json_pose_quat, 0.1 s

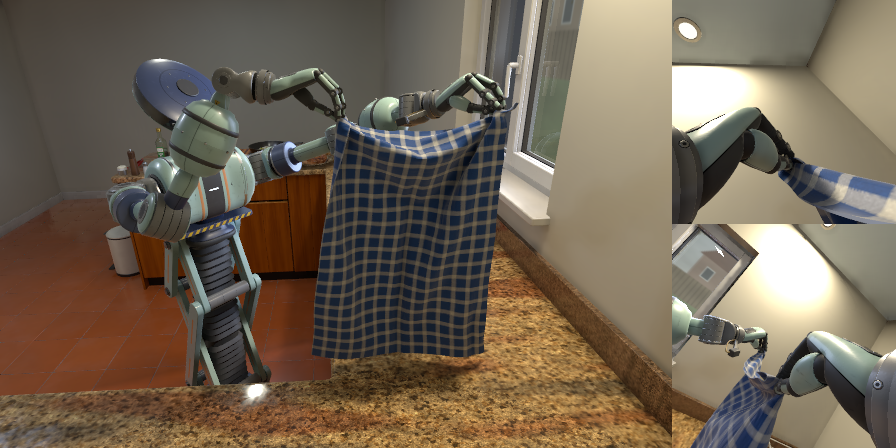R 649 8 647, 55 44 -71, 54 46 71, 0, tips 16 39 126, 20 52 126, 8 50 127, -12 47 121. L 875 245 644, 92 2 -38, -38 0 -93, 0, tips 14 -40 125, 23 -51 126, 4 -49 125, -13 -47 122. Camera 1242 -621 771, -64 66 -39, 73 68 -3
{"right": {"position": [0.649, 0.008, 0.647], "rotation": [0.168, 0.391, 0.837, 0.344], "gripper": 0.000, "thumb": [0.016, 0.039, 0.126], "index": [0.020, 0.052, 0.126], "middle": [0.008, 0.050, 0.127], "ring": [-0.012, 0.047, 0.121]}, "left": {"position": [0.875, 0.245, 0.644], "rotation": [0.400, -0.593, 0.582, -0.388], "gripper": 0.000, "thumb": [0.014, -0.040, 0.125], "index": [0.023, -0.051, 0.126], "middle": [0.004, -0.049, 0.125], "ring": [-0.013, -0.047, 0.122]}}

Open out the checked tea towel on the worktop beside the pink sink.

{"right": {"thumb": [0.019, 0.077, 0.107], "index": [0.019, 0.033, 0.116], "middle": [0.005, 0.038, 0.120]}, "left": {"position": [0.874, 0.246, 0.644], "rotation": [0.400, -0.593, 0.581, -0.387], "thumb": [0.019, -0.076, 0.107], "index": [0.018, -0.029, 0.115], "middle": [0.004, -0.040, 0.121]}}
